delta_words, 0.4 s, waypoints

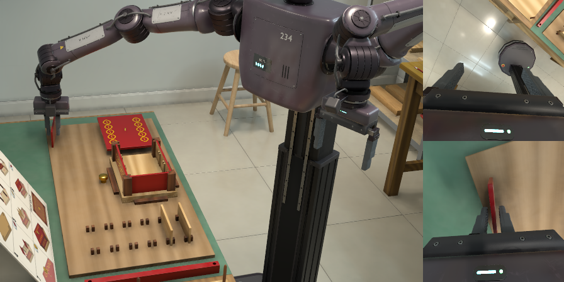R -467 1060 1925, 0 100 0, 99 0 12, 20. L 321 678 1204, 0 100 0, -74 0 68, 110. Base. Camera 1103, 3 48 87, 100 -6 0

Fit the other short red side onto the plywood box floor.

R down 2 away 1 tipaway 0 close 20 L right 0 tipaway 0 B500500500
